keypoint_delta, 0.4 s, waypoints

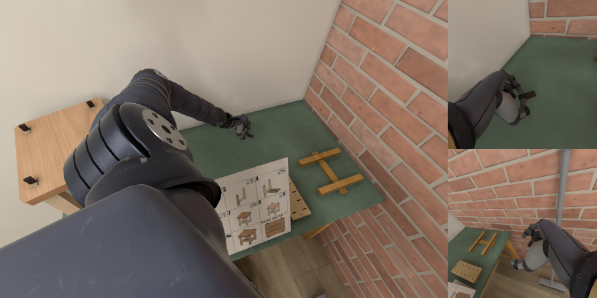R 474 465 -31, -25 65 72, 95 0 33, 37, tips 15 11 124, 15 82 126, 6 44 74, -10 41 66, -21 39 60. L 105 735 613, 39 90 -18, -42 0 -91, 4, tips 18 -33 107, 18 -59 108, 6 -43 67, -10 -42 59, -21 -40 54. Base. Head 58 54. Camera 781, 0 81 59, 100 0 0

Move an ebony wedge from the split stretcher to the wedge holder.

R500436500504500500495500498t500500500i500500500m500500499r500500500l500500500 L508433498500501504497501496t500498499i500503499m500499500r500500499l500500500 B500500500 E499500
